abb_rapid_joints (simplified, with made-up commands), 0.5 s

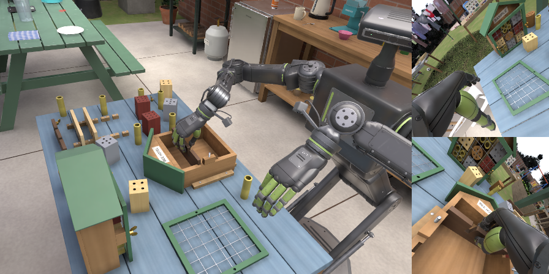R joints 64 59 -65 113 46 -77 49, 516 -280 83, 2 -13 -99, 100 1 2, 7, tips 14 35 123, 22 57 126, 4 59 125, -13 59 122, -19 34 60. L joints 107 45 -83 109 -106 87 -116, 501 162 267, 0 0 -100, -100 0 0, 96, tips 15 12 123, 21 -106 124, 4 -106 125, -13 -107 122, -28 -104 102. Torso joints 359. Base. Camera 905 475 771, -42 -68 -60, -88 47 8
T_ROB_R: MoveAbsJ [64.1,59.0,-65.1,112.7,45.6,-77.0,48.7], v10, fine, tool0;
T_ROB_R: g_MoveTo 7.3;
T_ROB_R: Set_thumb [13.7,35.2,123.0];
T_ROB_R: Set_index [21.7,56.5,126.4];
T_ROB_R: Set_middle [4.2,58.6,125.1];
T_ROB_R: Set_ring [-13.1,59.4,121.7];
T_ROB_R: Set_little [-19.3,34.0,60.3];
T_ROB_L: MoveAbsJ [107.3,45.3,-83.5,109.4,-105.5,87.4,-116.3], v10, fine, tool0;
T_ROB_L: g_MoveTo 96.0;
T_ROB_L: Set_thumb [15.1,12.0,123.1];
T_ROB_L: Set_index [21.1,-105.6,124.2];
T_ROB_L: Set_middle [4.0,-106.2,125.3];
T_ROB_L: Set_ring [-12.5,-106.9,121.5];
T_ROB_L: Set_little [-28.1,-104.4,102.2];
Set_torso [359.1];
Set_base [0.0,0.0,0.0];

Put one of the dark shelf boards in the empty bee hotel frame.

T_ROB_R: MoveAbsJ [61.3,58.9,-66.2,112.6,42.0,-74.7,50.2], v50, fine, tool0;
T_ROB_R: g_MoveTo 0.0;
T_ROB_R: Set_thumb [17.8,52.8,117.5];
T_ROB_R: Set_index [20.6,47.2,123.2];
T_ROB_R: Set_middle [3.9,58.3,125.4];
T_ROB_R: Set_ring [-13.1,58.7,121.4];
T_ROB_R: Set_little [-19.1,34.2,60.7];
T_ROB_L: MoveAbsJ [107.2,45.3,-83.5,109.3,-105.5,87.4,-116.4], v10, fine, tool0;
Set_base [0.0,-0.1,0.0];
